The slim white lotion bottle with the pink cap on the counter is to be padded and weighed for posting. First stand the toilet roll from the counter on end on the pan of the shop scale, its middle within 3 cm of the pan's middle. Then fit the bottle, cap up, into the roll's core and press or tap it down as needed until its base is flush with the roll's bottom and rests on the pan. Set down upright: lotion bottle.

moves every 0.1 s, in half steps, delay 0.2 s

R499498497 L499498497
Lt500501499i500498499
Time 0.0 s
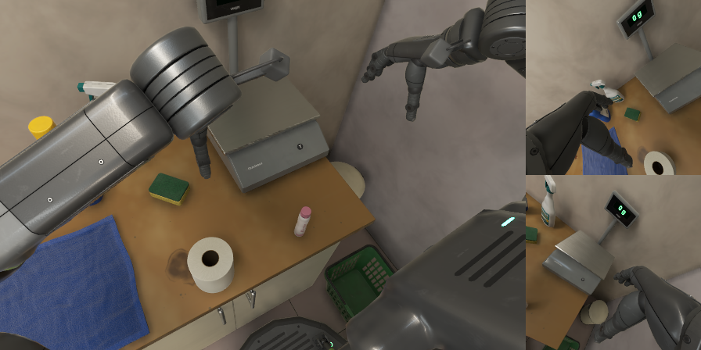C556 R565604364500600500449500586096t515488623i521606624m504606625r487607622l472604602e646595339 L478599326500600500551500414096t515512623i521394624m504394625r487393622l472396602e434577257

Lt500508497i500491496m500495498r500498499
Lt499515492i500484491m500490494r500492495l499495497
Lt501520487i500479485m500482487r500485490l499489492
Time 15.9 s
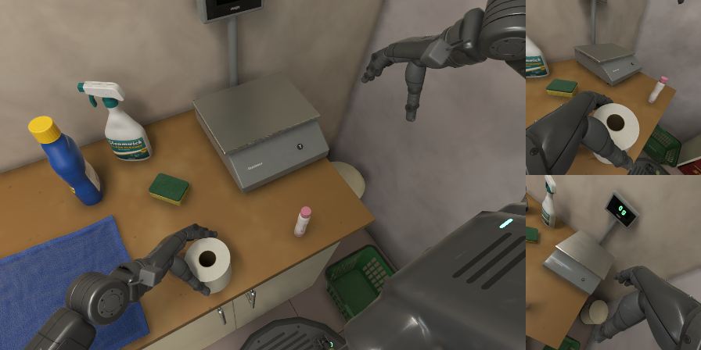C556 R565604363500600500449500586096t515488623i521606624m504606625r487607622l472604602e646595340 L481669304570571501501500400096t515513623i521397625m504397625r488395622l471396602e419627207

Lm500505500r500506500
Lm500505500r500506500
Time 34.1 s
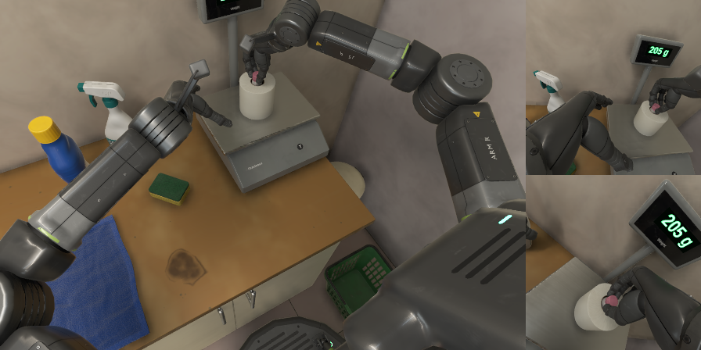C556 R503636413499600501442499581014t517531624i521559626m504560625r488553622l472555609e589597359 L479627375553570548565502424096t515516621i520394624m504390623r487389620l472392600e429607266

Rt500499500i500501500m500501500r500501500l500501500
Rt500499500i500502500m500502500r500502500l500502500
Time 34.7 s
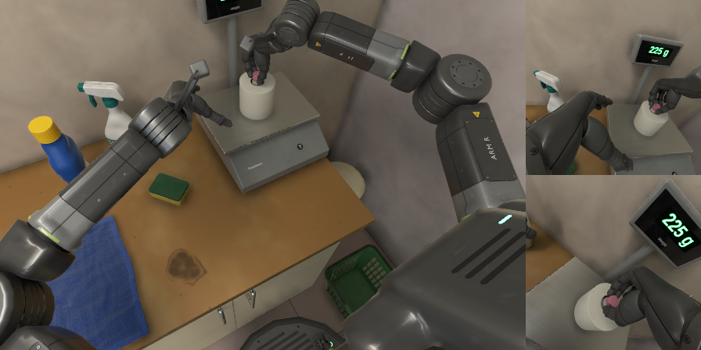C556 R503636413500600501442499581021t516527625i521562626m504564625r488556622l472559609e589597359 L479627375553570548565502424096t515516621i520394624m504390623r487389620l472392600e429607266

R501478498r500513500l500510500
R502458496l500506500
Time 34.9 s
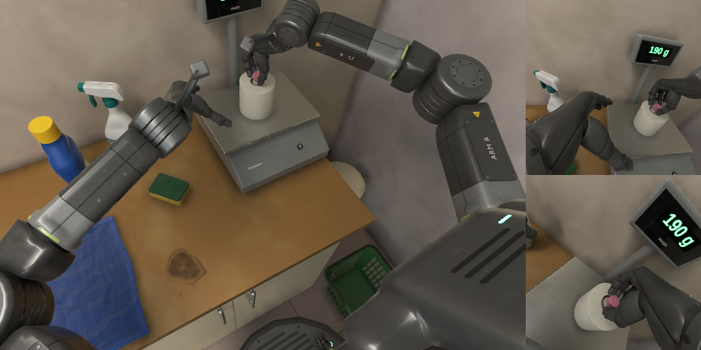C556 R503636412500600501442499581031t516523625i521569626m504569625r488564622l472567609e589597359 L479627375553570548565502424096t515516621i520394624m504390623r487389620l472392600e429607266

R507432490r500503500
R516418481
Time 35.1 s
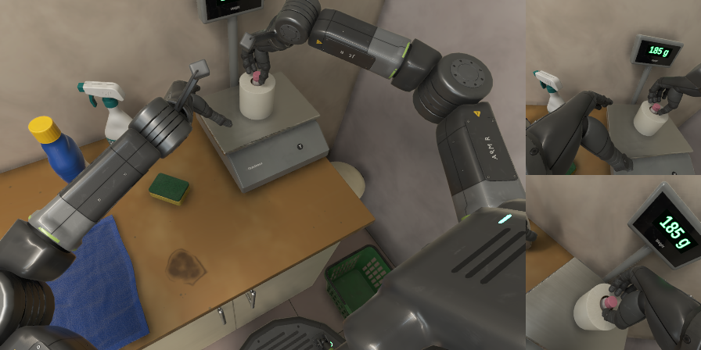C556 R503632413499600501442498581033t515523625i521571626m504571625r488571622l472572609e589595359 L479627375553570548565502424096t515516621i520394624m504390623r487389620l472392600e429607266

R529422467
R540442457
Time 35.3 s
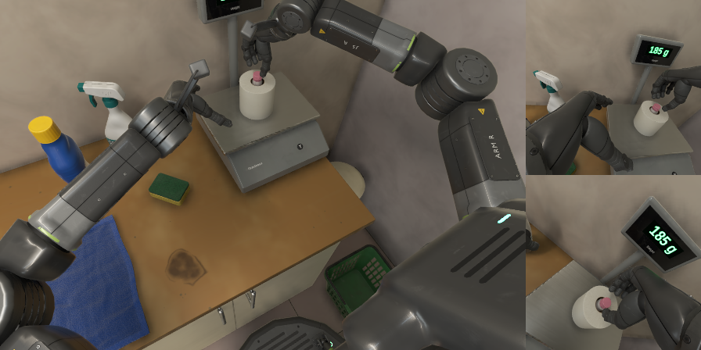C556 R505624411499600502442498581034t515522625i521571626m504571625r488572622l472573609e590592358 L479627375553570548565502424096t515516621i520394624m504390623r487389620l472392600e429607266

R536462462
R524476474
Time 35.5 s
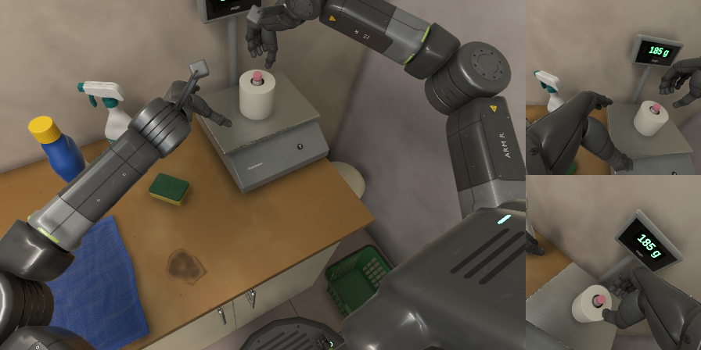C556 R509618407499600502442498581034t515522625i521571626m504571625r488572622l472573609e595589357 L479627375553570548565502424096t515516621i521394624m504390623r487389620l472392600e429607266

R510488487
hold
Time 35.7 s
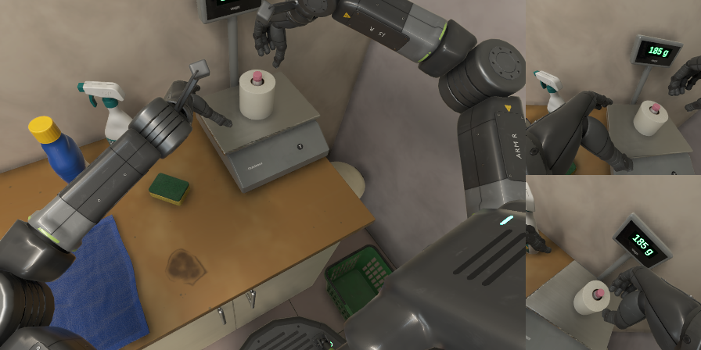C556 R512615404499600502442498581034t515522625i521571626m504571625r488572622l472573609e598588357 L479627375553570548565502424096t515516621i521394624m504390623r487389620l472392600e429607266

hold
hold
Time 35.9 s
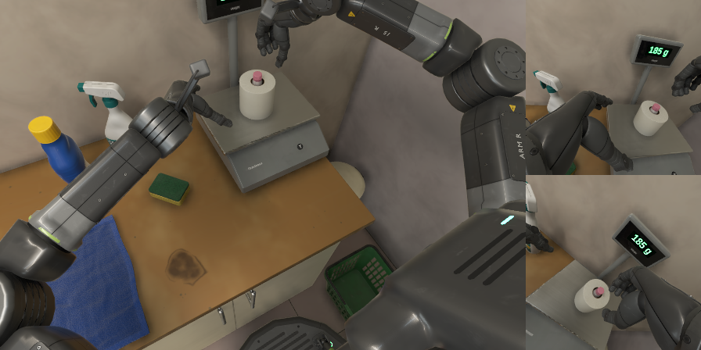C556 R512615404499600502442498581034t515522625i521571626m504571625r488572622l472573609e598588357 L479627375553570548565502424096t515516621i521393624m504390623r487389620l472392600e429607266

hold
hold
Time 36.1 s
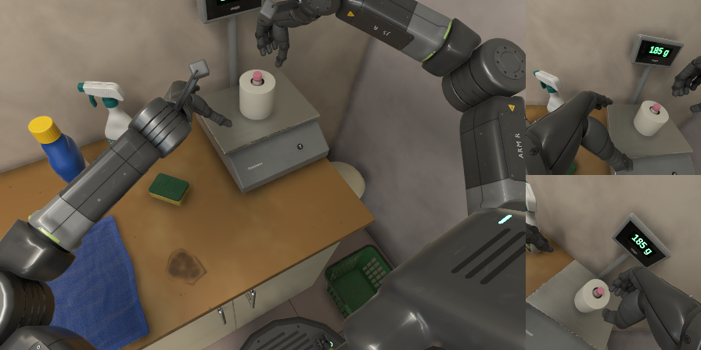C556 R512615404499600501442499581034t515522625i521571626m504571625r488572622l472573609e598588357 L479627375553570548565502424096t515516621i521393624m504390623r487389620l472392600e429607266

hold
hold
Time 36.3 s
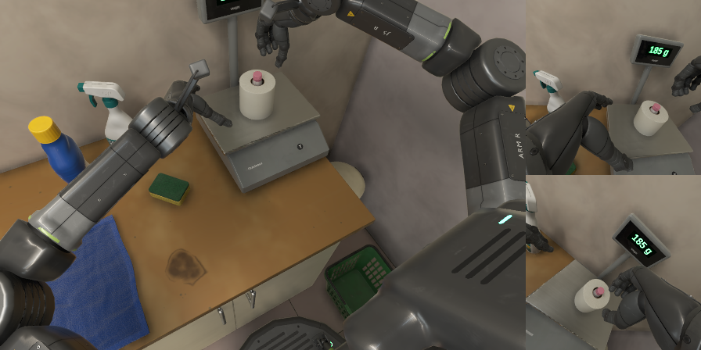C556 R512615404499600501442499581034t515522625i521571626m504571625r488572622l472573609e598588357 L479627375553570548565502424096t515516621i521393624m504390623r487389620l472392600e429607266

hold
hold
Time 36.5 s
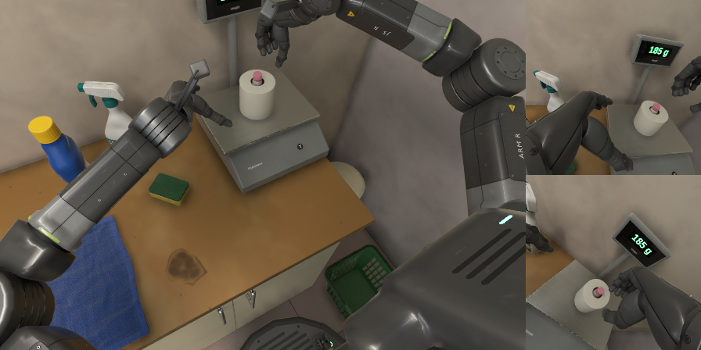C556 R512615404499600501442499581034t515522625i521571626m504571625r488572622l472573609e598588357 L479627375553570548565502424096t515516621i521393624m504390623r487389620l472392600e429607266

hold
hold
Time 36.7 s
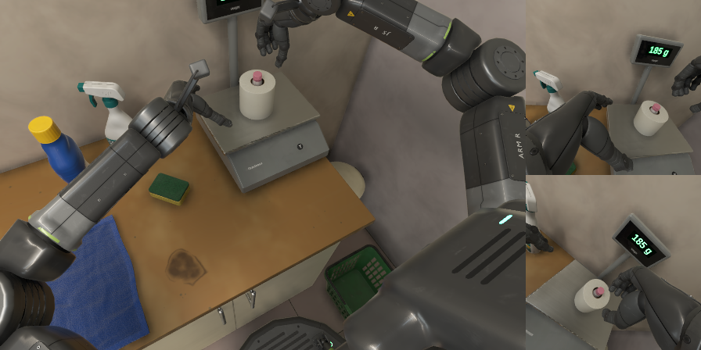C556 R512615404499600501442499581034t515522625i521571626m504571625r488572622l472573609e598588357 L479627375553570548565502424096t515516621i521393624m504390623r487389620l472392600e429607266

done
